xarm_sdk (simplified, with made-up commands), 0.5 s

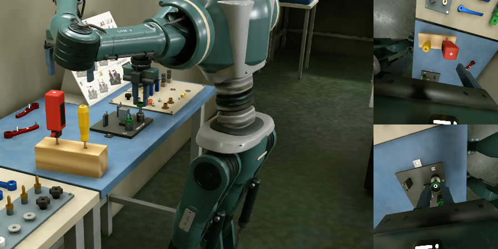R 349 -41 75, 0 0 -100, -98 -18 0, 25. L 311 330 274, 0 0 -100, 98 18 0, 110. Base. Camera -678 1374 734, 47 -79 -39, -85 -53 4
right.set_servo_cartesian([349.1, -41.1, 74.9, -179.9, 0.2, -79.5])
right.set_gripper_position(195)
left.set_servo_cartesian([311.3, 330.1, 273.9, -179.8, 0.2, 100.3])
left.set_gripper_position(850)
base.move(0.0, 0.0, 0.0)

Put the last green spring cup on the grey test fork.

right.set_servo_cartesian([349.3, -41.3, 62.3, -179.9, 0.3, -79.5])
right.set_gripper_position(0)
